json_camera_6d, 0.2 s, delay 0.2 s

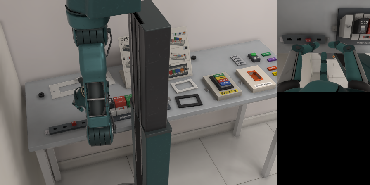R -242 84 1563, -6 56 83, 97 23 -8, 31, tips 0 -23 152, 20 12 152, -21 12 152. Base. Camera 1159, -2 -77 -64
{"arm": {"position": [-0.242, 0.084, 1.563], "rotation": [0.235, -0.796, 0.558, 0.970, 0.228, -0.084], "gripper": 0.031, "thumb": [0.000, -0.023, 0.152], "index": [0.020, 0.012, 0.152], "middle": [-0.021, 0.012, 0.152]}, "base": [0.000, 0.000, 0.000]}

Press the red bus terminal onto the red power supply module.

{"arm": {"position": [-0.241, 0.083, 1.563], "rotation": [0.236, -0.795, 0.559, 0.970, 0.230, -0.082], "gripper": 0.031, "thumb": [0.000, -0.024, 0.152], "index": [0.021, 0.011, 0.152], "middle": [-0.021, 0.011, 0.152]}, "base": [0.059, 0.000, 0.000]}
